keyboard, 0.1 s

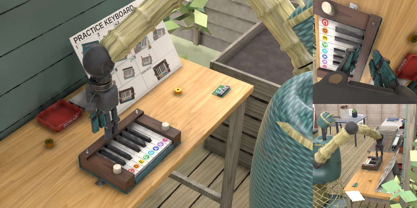R -151 953 1129, 1 100 0, -80 1 60, 37. Camera 1049, 0 61 79, 100 0 0

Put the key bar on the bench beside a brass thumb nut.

> f2 s1
